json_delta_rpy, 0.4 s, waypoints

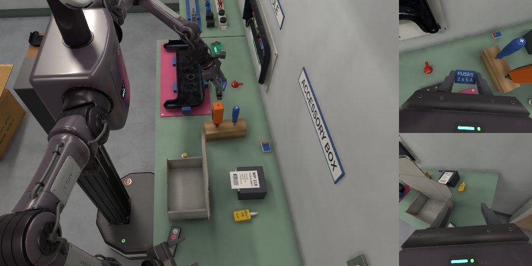R 304 -451 229, 68 43 -59, 42 -89 -17, 73. L 498 290 181, 53 -18 -83, -36 -93 -2, 49. Base. Camera 325 -660 1189, 4 56 -83, 100 -7 0

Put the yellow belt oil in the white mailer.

{"right": {"position": {"x": 85.5, "y": 18.2, "z": -39.5}, "rotation": {"roll": -2.7, "pitch": 13.1, "yaw": -4.9}, "grip": 0.58}, "left": {"position": {"x": -71.0, "y": -68.0, "z": -3.4}, "rotation": {"roll": 2.0, "pitch": 1.2, "yaw": -13.0}, "grip": 0.41}}
